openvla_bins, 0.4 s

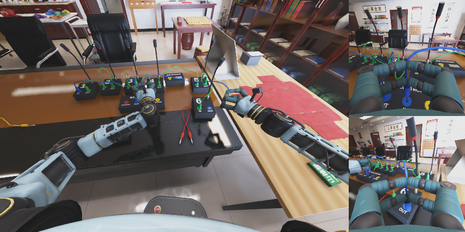R 225 -103 523, -56 -60 57, 83 -41 38, 0, tips 19 -6 109, 19 6 109, -19 8 109, -19 -8 109. L -162 -161 607, -31 -70 64, 95 -24 20, 0, tips 19 5 110, 19 -7 111, -19 -7 110, -19 7 110. Base. Head 4 50. Camera 510, 0 -64 -77

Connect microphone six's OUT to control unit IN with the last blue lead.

128 128 128 128 128 128 1 128 128 128 128 128 128 128 128 128 128 128 128 127 130 136 126 128 128 0 128 128 128 128 128 128 128 128 128 128 128 128 128 128 128 128 128
